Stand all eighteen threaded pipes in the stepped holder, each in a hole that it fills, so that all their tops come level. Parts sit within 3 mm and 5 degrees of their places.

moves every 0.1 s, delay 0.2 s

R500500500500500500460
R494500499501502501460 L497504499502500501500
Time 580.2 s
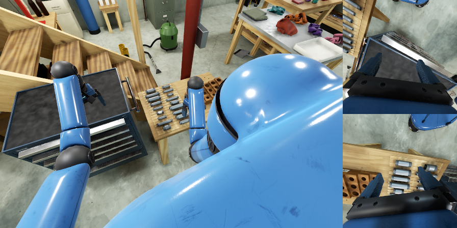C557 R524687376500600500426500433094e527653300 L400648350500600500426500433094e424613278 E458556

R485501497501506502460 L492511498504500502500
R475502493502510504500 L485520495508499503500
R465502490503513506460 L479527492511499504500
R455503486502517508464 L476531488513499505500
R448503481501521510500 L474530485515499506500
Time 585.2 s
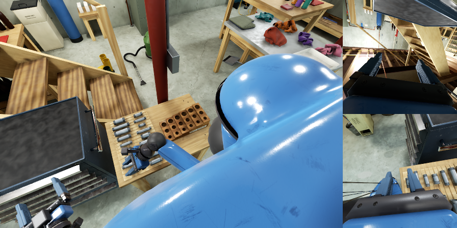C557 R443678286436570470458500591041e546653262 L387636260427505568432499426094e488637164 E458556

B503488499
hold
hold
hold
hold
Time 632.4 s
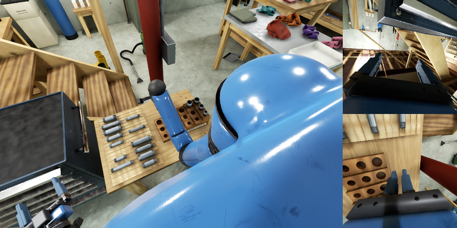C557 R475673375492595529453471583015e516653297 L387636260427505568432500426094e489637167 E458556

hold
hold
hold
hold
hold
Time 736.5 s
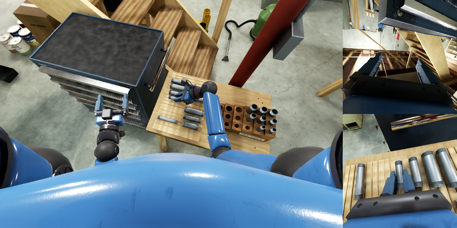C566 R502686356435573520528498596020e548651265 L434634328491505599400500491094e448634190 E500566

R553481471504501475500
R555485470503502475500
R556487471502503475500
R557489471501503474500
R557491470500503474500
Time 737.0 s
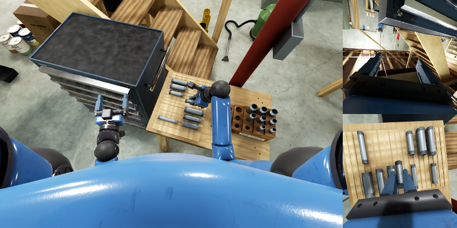C566 R526674343470591529524478595020e549653254 L434633328491505599400500491094e448634190 E500566

R558492469498503474500
R558493469496503474500
R558494469495503474500
R559495469495503474500
R559496470494502474500
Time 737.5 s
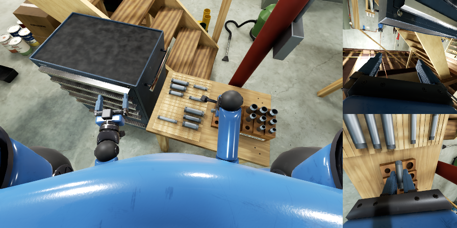C566 R558669327517594528516469594020e550653241 L434633328491505599400500491094e448634190 E500566

R553498472492501473500
R546499475491501474500
R534500482493501479500
R522502489495500484500
R511503494497499491500
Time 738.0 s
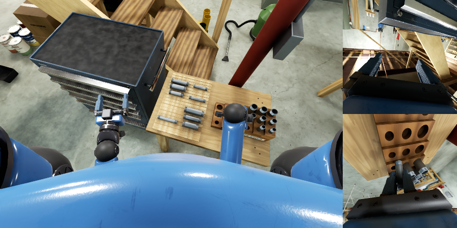C566 R588667312560578516506475597020e549652228 L434633328491505599400500491094e448634190 E500566

R504502498
hold
hold
hold
R500501499
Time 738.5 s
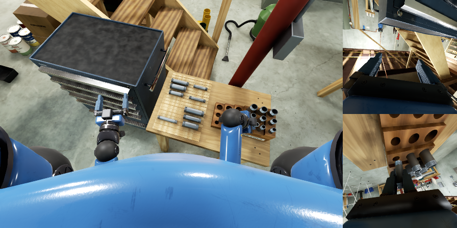C566 R594668309571569513502479598020e549651225 L434633328491505599400500491094e448634190 E500566

R500503499
R500505499500501500500
R500505499
R500505499
R500505499
R500505499
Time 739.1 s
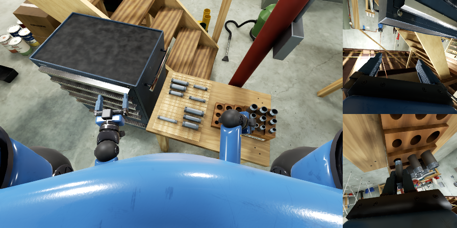C566 R594670308571569513503479598020e549650224 L434633328491505599400500491094e448634190 E500566

R500504499
R500504499498500500500
R500504500495500500500
R499505501493500501500
R499504501492500501500
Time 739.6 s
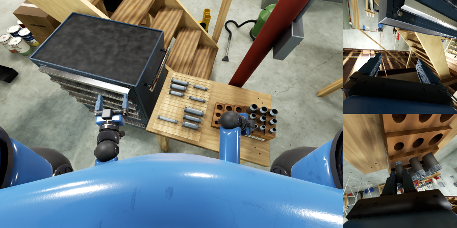C566 R594673308571569513503479598020e549650223 L434633328491505599400500491094e448634190 E500566

R500504501492500501500
R500504501492500500500
R500504501493500500500
R500504501494500500500
R500503501495501500500
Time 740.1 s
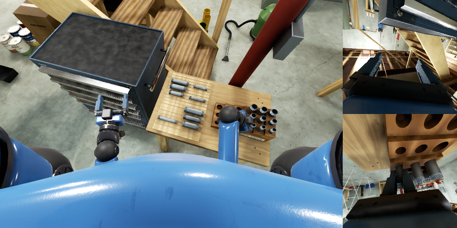C566 R594675309571571503502493600020e549652230 L434634328491505599400500491094e448634190 E500566

hold
R500502500
hold
hold
R500501500500500501510
R500501500500500501509
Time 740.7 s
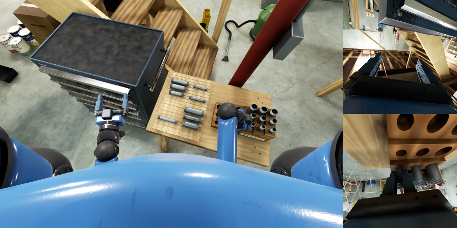C566 R594676310571570498503500600020e550652234 L434634328491505599400500491094e448634190 E500566

R500500500
R500499500
R500498500
R499497500
R495496500
R490494500501500501500
R483492501505500505500
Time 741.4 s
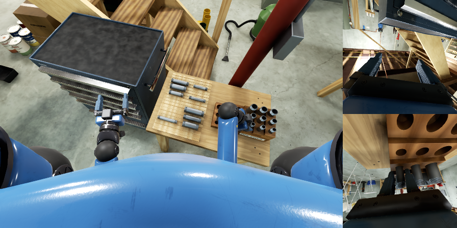C566 R594676310570571498503500600029e549652234 L434633328491505599400500491094e448634190 E500566

R477492502509501510500
R469494503513501516500
R463497503516501519510
R461499503516500521500
R461501503514499522500
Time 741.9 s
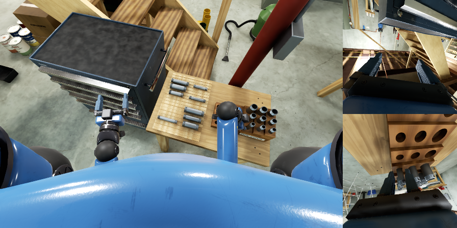C566 R583672311559580507505488599029e550652231 L434633328491505599400500491094e448634190 E500566

R461503503512498522500
R461505503510497522500
R462506503507497523500
R462507503504497523500
R462507503502497523500
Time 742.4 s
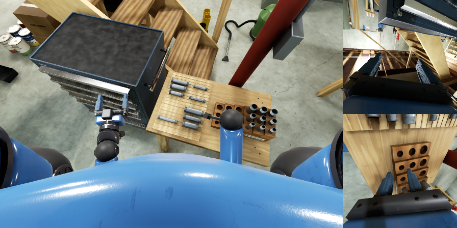C566 R561673312523593529513467594039e551650222 L434633328491505599400500491094e448634190 E500566

R463508502499497524500
R463510503496497525500
R464511503494498526500
R468510503492500526500
R474509503491501525500
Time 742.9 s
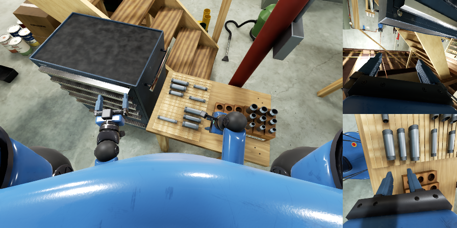C566 R541677313480593530521475594039e549650221 L434633328491505599400500491094e448634190 E500566

R482507503492501520500
R489506502494501515500
R495504501497501508500
R498502500
hold
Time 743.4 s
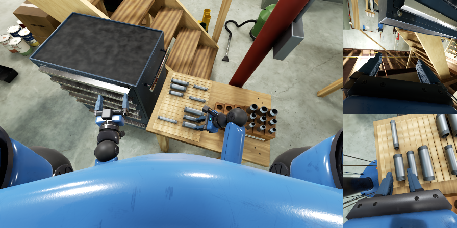C566 R528682314444581517528499596039e546651227 L434633328491505599400500491094e448634190 E500566

hold
hold
R493502502
R487505503
R486511503
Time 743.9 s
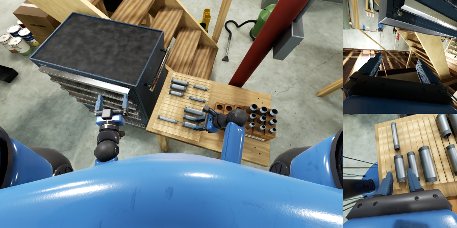C566 R527683315443580517529500596039e546651228 L434633328491505599400500491094e448634190 E500566

R489516502
R493517501
R497515501501500501500
R500510501
R500505500500500500500
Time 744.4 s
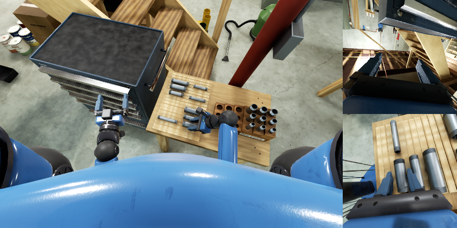C566 R521690316443580517528500596039e548651227 L434633328491505599400500491094e448634190 E500566

R500502500
R500501500
R500500500500500500483
hold
R500499501
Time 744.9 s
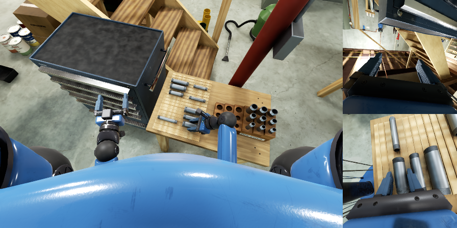C566 R521692316442580517528500596039e548651226 L434633328491505599400500491094e448634190 E500566

hold
hold
R500500500
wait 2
R501494500
R501487500500500499500
R504480501502500493500
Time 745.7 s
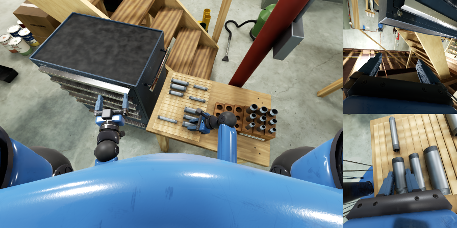C566 R521692316442580517528500596032e548651227 L434633328491505599400500491094e448634190 E500566

R509475502503500487500
R519473505504500481500
R530474509505500477500
R537479511505501475500
R540484512504502475500
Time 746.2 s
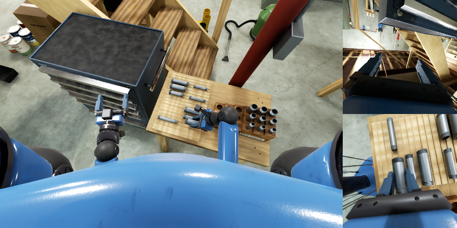C566 R526682317458589521527491596032e550652228 L434633328491505599400500491094e448634190 E500566

R542488512502503474500
R543490513501503474500
R544491513500503475500
R545492512499503475500
R545493512497503474500
